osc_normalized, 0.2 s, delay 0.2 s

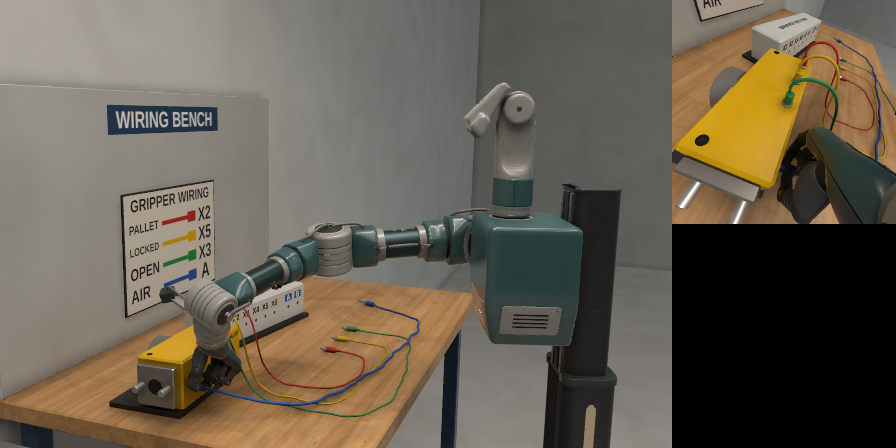R 639 51 42, 36 9 -93, -31 -92 -21, 0, tips 13 38 105, 18 62 109, 7 45 63, -11 43 56, -22 42 51. Base. Camera 320 1263 575, 5 -99 -16, -100 -5 1

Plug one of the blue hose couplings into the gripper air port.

[-0.007, 0.003, 0.001, 0.000, 0.000, 0.000, 0.91, -0.003, -0.014, 0.000, -0.006, 0.009, -0.001, 0.000, 0.000, 0.000, 0.000, 0.000, 0.000, 0.000, 0.000, 0.000, 0.000, 0.000, 0.000]
